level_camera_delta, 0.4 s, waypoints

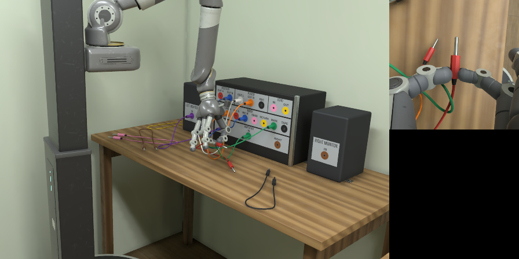R 102 493 1586, 22 90 -37, -74 -10 -67, 7, tips 0 -15 158, 30 93 177, 0 15 160, -30 103 173. Camera 599, 1 27 96, 100 -3 0

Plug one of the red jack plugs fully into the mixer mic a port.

R500416574508452507493t500520486i500500499m500468477r500491504
